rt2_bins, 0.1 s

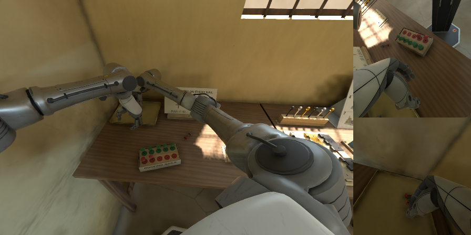R 814 -219 861, -10 16 -98, 87 50 0, 0, tips 19 44 122, 20 56 123, 7 48 71, -11 44 63. L 623 -102 939, 38 38 -85, 61 58 53, 55, tips 13 -15 134, 25 -86 136, 7 -86 135, -11 -44 71. Base. Head -34 43. Camera 126 -49 1388, 60 -41 -69, -57 -82 0

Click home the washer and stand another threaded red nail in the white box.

0 127 128 129 128 128 128 255 128 128 128 128 128 128 128 128 128 128 128 128 128 128 128 128 128 128 121 128 128 128 128 128 128 128 128 128 128 128 128 128 128 128 128 128
